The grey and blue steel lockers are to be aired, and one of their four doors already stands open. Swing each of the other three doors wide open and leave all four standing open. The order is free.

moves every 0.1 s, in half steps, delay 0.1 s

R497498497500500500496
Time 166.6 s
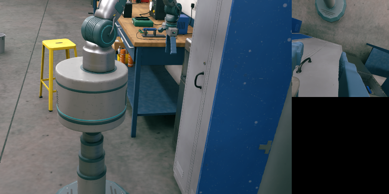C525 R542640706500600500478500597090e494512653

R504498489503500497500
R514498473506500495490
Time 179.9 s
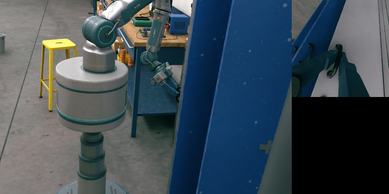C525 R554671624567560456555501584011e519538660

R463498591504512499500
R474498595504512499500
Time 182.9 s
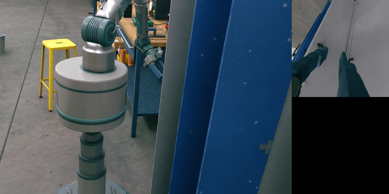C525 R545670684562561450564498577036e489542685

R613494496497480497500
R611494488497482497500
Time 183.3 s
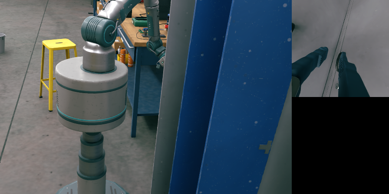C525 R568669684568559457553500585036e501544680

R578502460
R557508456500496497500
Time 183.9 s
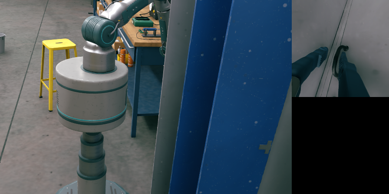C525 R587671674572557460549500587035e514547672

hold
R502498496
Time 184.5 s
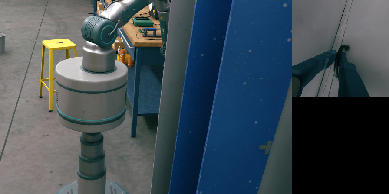C525 R588671673572557461548499588013e514547671

R456498497
R435498499497498503500
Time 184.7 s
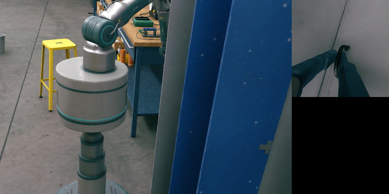C525 R587671673572557461548498587012e513546672

R410498506
R399498515
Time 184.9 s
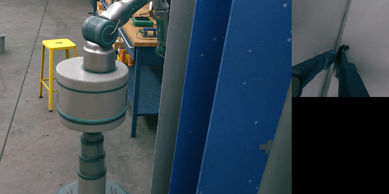C525 R579671673573557461548499588012e511545673

R399498528500498503500
R402498538
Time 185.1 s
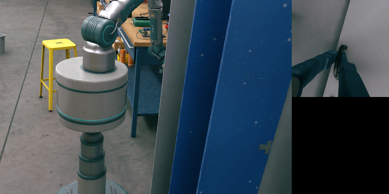C525 R568671675573557461547500588011e505544677

R405498548501498502500
R411498559501496502500
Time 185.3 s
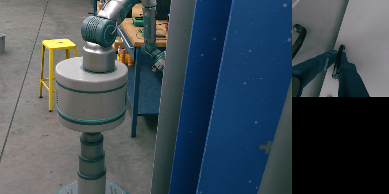C525 R558671679572557461547500588011e498543681

R417498569
R425498576503496500500
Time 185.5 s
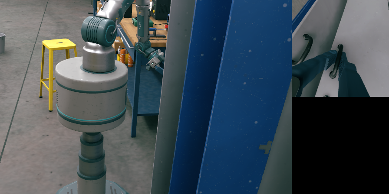C525 R548671686572558462546501589011e491543685

R434498587
R443498592503496500500
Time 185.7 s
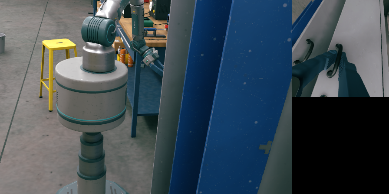C525 R540671694572558462546501589011e484544689

R454498599
R465498603503494497500
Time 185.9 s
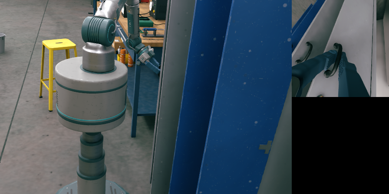C525 R534671703572558462546502589011e478545692

R479498607503494497500
R490498606504494499500
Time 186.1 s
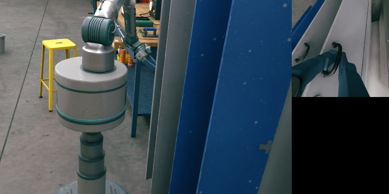C525 R530671714572558463545502589011e473549694

R503498593504494499500
R510498576
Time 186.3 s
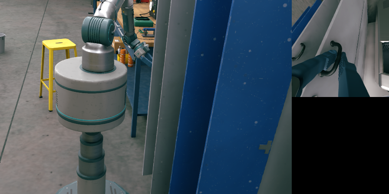C525 R528671725572559463544502590012e470553697

R515498557
R516498539505496496510
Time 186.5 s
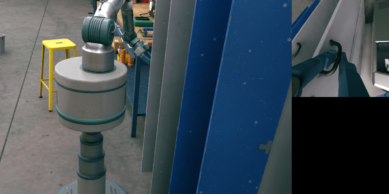C525 R528671732572559464543502590012e469556698

R514498520503496497509
R512498508
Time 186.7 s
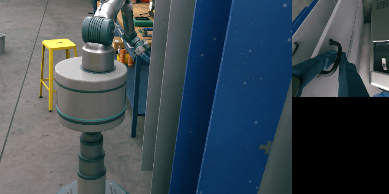C525 R528671736573559465543501590014e469559699

hold
hold
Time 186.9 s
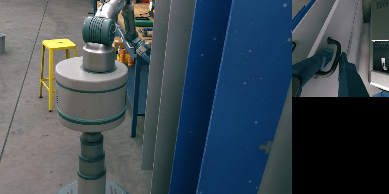C525 R530671736573559465542501591021e470560699

R496496498
hold
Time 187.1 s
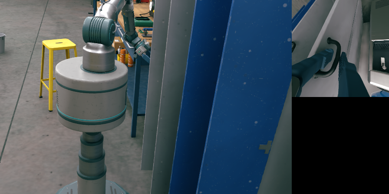C525 R530671737573559466542500591021e470560699

hold
R499496498
hold
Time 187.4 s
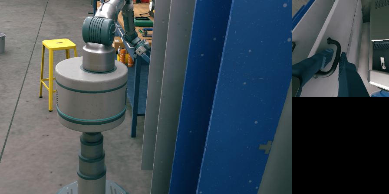C525 R530671737573559466542500591021e470559699

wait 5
R485496510502500499504
R465494523502500499510
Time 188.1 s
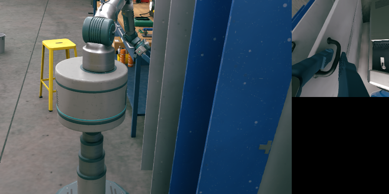C525 R530671737573559466542500591021e469559699

R439488536499498498500
R423480542499494498516
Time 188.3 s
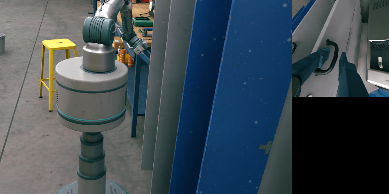C525 R525671740574559466542500591031e467560700

R410470544500490500500
R405464541500488500532
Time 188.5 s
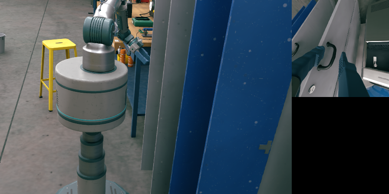C525 R516669745575558468539500592047e462561701

R402462535500486500500
R404466531500486500500
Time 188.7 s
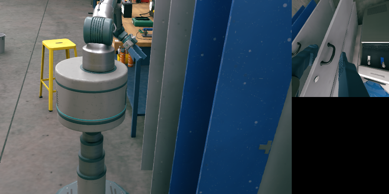C525 R506665750576558472535500594073e455560701

R416468524500488500500
R431474517500490500513
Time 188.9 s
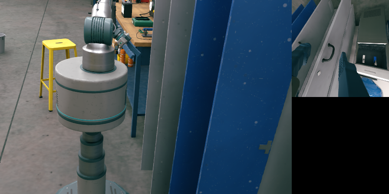C525 R499662752577558475531500595077e449558701

R451482509
R467486504500496500500
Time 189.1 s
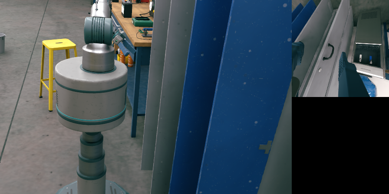C525 R490659755578558478527500596090e444556700

R484492500
hold
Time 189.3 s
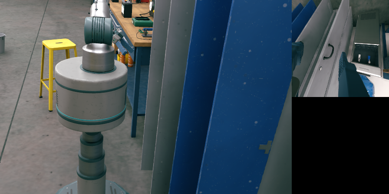C525 R487658755579558479525500597090e442556699

hold
R499496498
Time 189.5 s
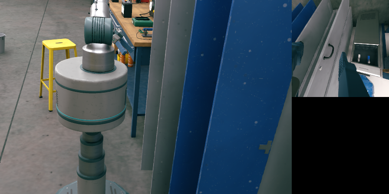C525 R487658755579558479525500597090e441556699

hold
hold
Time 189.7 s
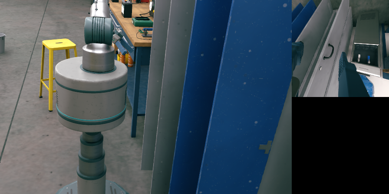C525 R487658756579558479525500597090e441556699

hold
hold
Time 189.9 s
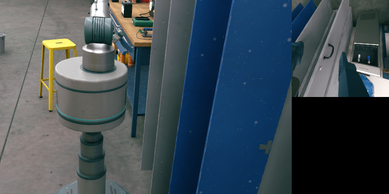C525 R487658755579558479525500597090e441556699

hold
hold
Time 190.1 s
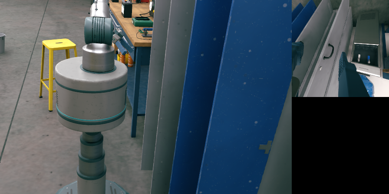C525 R487658755579558479525500597090e441556699

done
